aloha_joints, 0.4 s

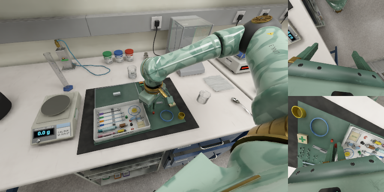R joints 111 56 -119 123 110 -84 74, 410 -251 72, 1 -1 -100, -28 96 -1, 10. L joints 148 86 -120 128 -122 129 -149, 342 382 237, 0 0 -100, -57 82 0, 110. Torso joints 297. Base. Camera 150 -43 506, 57 -37 -73, -54 -84 0
[2.577, 1.503, -2.092, 2.235, -2.127, 2.249, -2.594, 1.00, 1.940, 0.970, -2.072, 2.138, 1.912, -1.471, 1.295, 0.09, 0.297, 0.000, 0.000, 0.000]

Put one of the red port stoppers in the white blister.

[2.576, 1.503, -2.092, 2.235, -2.126, 2.248, -2.593, 1.00, 1.934, 0.675, -2.059, 2.146, 1.913, -1.405, 1.825, 0.07, 0.297, 0.000, 0.000, 0.000]
